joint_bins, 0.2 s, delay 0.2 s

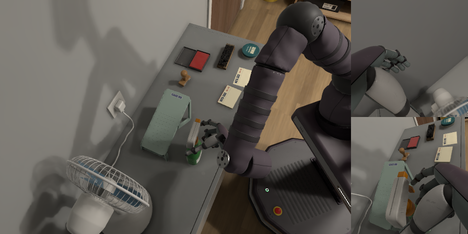R joints -4 38 18 103 99 -87 36, 584 -219 181, 73 -39 -56, -61 -74 -28, 79, tips 16 -22 138, 15 109 140, 7 35 78, -9 32 69, -22 32 62. L joints 88 38 103 139 17 -43 11, 588 185 347, 70 -70 -13, -71 -69 -10, 114, tips 15 24 137, 21 -109 141, 4 -109 140, -13 -110 136, -28 -111 118. Torso joints 521. Camera 689 104 1006, -8 -46 -89, -94 32 -8

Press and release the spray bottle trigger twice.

123 118 133 139 136 122 132 181 128 128 128 128 128 128 128 128 128 128 128 128 128 128 128 128 128 128 128 128 128 128 255 128 128 128 128 128 128 128 128 128 128 128 128 128 128 128 128
